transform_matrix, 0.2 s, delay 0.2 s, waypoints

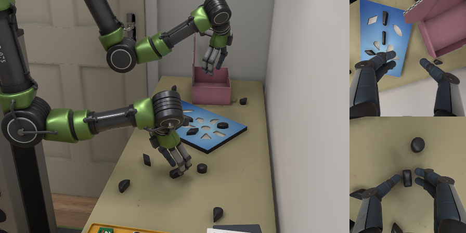R 454 -60 834, 29 16 -94, 74 -67 11, 29, tips 0 -24 145, 12 23 146, -12 22 147. L 522 347 986, -17 4 -98, 44 90 -4, 50, tips 0 35 145, 12 -33 147, -12 -33 146. Base. Camera 599 -1012 1487, -14 88 -46, 99 16 0
right matrix: 0.613 0.737 0.286 0.454 0.727 -0.668 0.161 -0.060 0.310 0.109 -0.945 0.834; gripper: 0.029; thumb: 0.000 -0.024 0.145; index: 0.012 0.023 0.146; middle: -0.012 0.022 0.147
left matrix: -0.880 0.443 -0.171 0.522 0.443 0.896 0.043 0.347 0.172 -0.038 -0.984 0.986; gripper: 0.050; thumb: 0.000 0.035 0.145; index: 0.012 -0.033 0.147; middle: -0.012 -0.033 0.146
base: 0.000 0.000 0.000

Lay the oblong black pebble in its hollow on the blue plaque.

right matrix: 0.608 0.739 0.291 0.453 0.731 -0.664 0.157 -0.060 0.309 0.117 -0.944 0.820; gripper: 0.016; thumb: 0.000 -0.016 0.145; index: 0.012 0.015 0.147; middle: -0.012 0.015 0.147
left matrix: -0.878 0.448 -0.171 0.522 0.447 0.893 0.045 0.347 0.173 -0.037 -0.984 0.986
base: 0.000 0.001 0.000
